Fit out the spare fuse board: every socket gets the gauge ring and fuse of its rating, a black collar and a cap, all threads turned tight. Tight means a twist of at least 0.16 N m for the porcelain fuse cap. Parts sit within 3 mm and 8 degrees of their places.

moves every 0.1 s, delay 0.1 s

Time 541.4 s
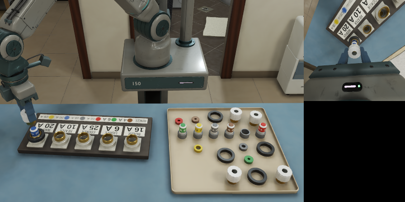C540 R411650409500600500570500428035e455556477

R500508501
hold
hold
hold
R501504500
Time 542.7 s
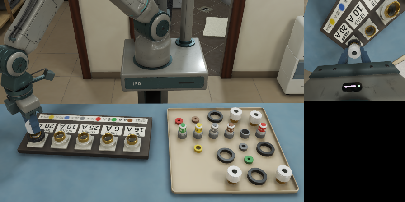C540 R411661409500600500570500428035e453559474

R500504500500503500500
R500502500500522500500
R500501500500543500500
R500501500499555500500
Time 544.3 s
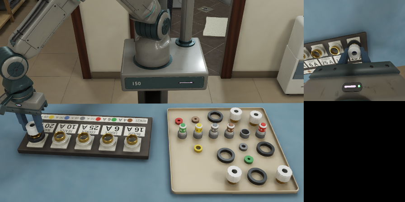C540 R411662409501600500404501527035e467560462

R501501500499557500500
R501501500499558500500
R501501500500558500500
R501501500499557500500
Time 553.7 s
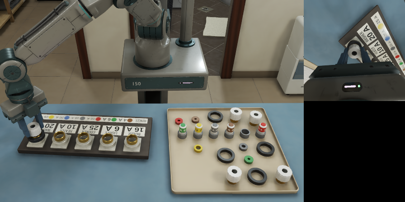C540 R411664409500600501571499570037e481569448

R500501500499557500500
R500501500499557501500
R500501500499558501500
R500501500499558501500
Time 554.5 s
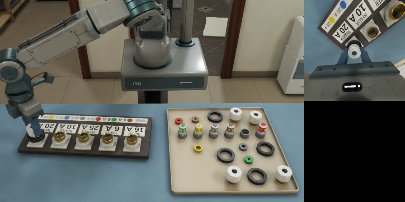C540 R411664409500600500568500427037e489579439

R500501500500503500500
hold
hold
R500500500500499500511
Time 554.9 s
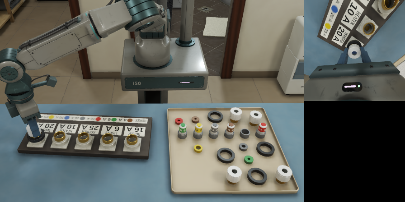C540 R411664409500600500557500418037e490580437

hold
hold
hold
R500500500500497500500
R500500500500479500500
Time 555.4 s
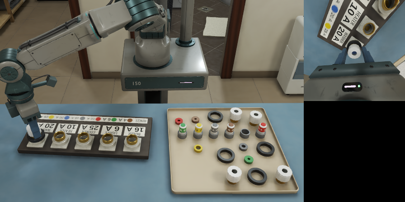C540 R411664409500600500558500419048e490580438

R500500501500458501500
R500500501500446501500
R500500500500444500500
R500500500501445500500
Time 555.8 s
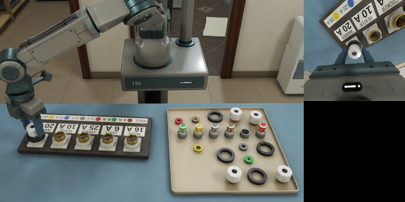C540 R411664409500600500584500446048e488576440

R500500500501445500500e491490510
R500499500500444500500
R500500500500444500500
R499499500500444500500
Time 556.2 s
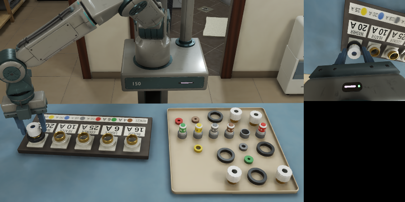C540 R411664409500600500595500531048e484571445

R500500500501444501500
R500500500501444500500
R500500500500445500500
R500500500500445500500e490492510
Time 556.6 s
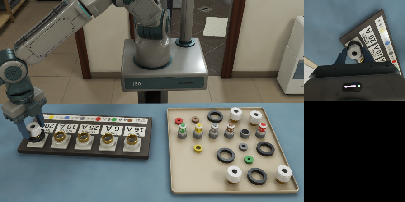C540 R411664409500600500545500589048e479567450

R500499500500445500500
R501500500501444500500
R499500500501444500500
R500500500500444501500
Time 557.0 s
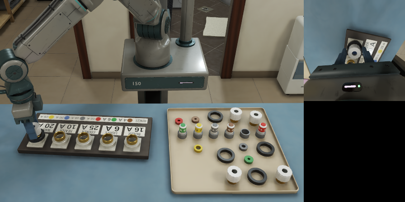C540 R411664409500600500469500595048e474564454

R500500500500445500500
R500499501501445500500
R500500500501445500500
R501500500500444500500
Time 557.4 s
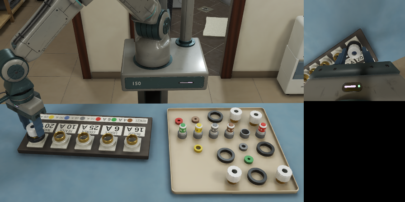C540 R411664409500600500411500545048e469561459

R500500500500444500500
R500500501500444501500
R500500500501445501500
R500500500501445500500
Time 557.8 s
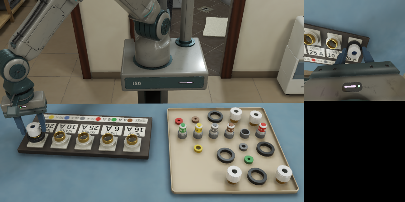C540 R411664409500600500405500469048e464560464

R500500500501445500500
R500500500500444500500e490500509
R500500500500444500500
R500500500501445500500
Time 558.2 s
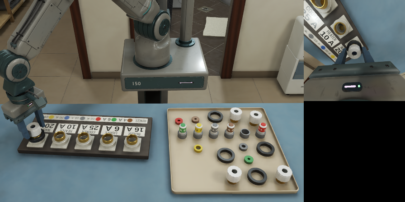C540 R411664409500600500455500411048e459560468

R500500500501445500500
R500500500500444500500
R500500500500448500500
R500500500500466500500
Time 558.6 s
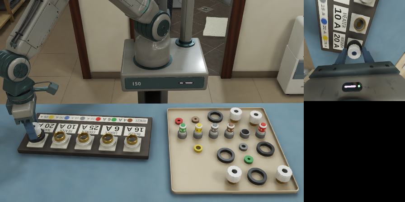C540 R411664409500600500531500405048e454560472

hold
R501500500500498500500
hold
R500500500500500500492
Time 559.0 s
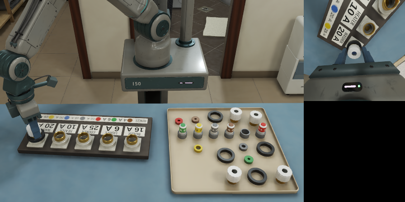C540 R411664409500600500558500419048e452561473

R500500500
R500500500500500500492
hold
R500500500500500500492
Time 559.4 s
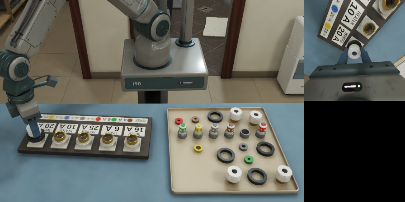C540 R411664409500600500558500419037e452561474

hold
R500500500500512500500
R500500500500534500500
R500500500500551500500
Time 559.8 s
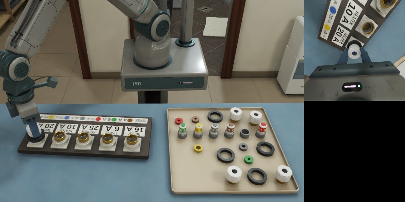C540 R411664409500600500549500413037e452560473

R500500500499556500500
R500500500499557500500
R500500500499557500500
R500500500499557500500
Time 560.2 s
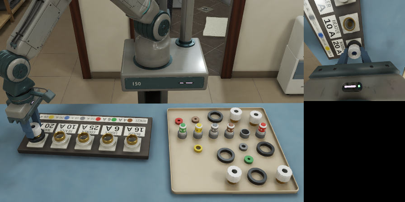C540 R411664409500600501472501404037e457560469

R500500500499557500500
R500500500499558500500
R500500500499558500500e515500488
R500500500499557501500
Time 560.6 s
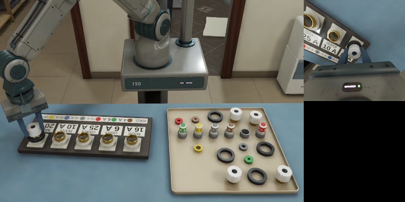C540 R411665409501600501411501454037e462560465

R500500500499557501500
R500500500499557501500
R500500500499557501500
R500500500499557501500
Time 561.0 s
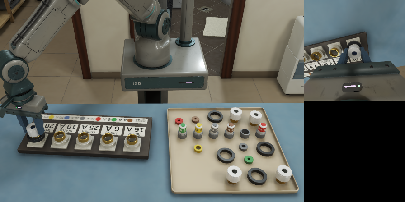C540 R411665409501600500405501532037e467561460

R500500500499557501500
R500500500499557500500
R500501500500557500500
R500501500500557500500e515509486
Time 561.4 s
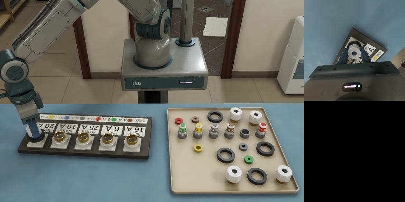C540 R411665409500600500457500590037e472563456

R500501500499558500500
R500501500499558500500
R500501500499557500500
R500501500499557500500
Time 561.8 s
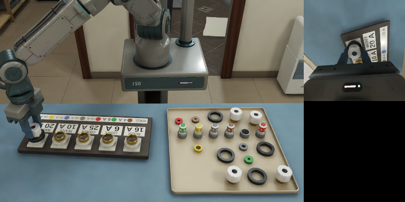C540 R411665409500600500536500593037e478566450

R500501500499557500500
R500501500499557500500
R500501500499557500500e513513487
R500501500499558501500
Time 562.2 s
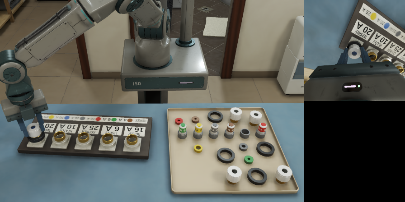C540 R411665409501600500592499539037e482571446

R500501500499558501500
R500501500499557500500
R500501500500557500500
R500501500500552500500
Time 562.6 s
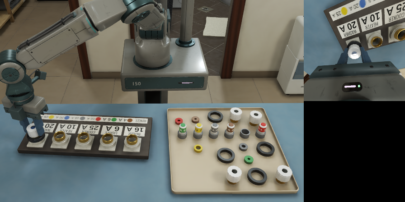C540 R411665409501600500592499461037e487576441

R500501500500542500500
R500501500500534500500
R500501501500530500500e507510493
R500501500500524500500
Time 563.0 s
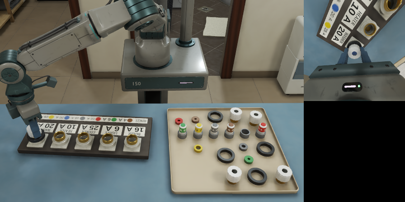C540 R411665409500600500556500417037e490580438

R500501500500513500500
R500501500500505500500
hold
hold
R500501500500501500511
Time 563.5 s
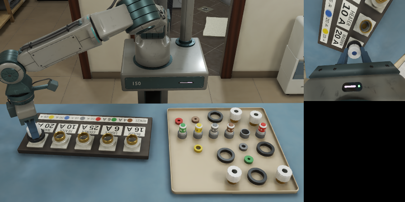C540 R411665409500600500543500410037e491582436

hold
hold
hold
R500494501
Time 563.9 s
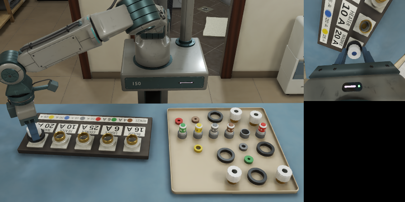C540 R411666409500600500542500409048e491582436

R500486501
R504478501500498500491
R512475502500494500500
R523478505500489500500
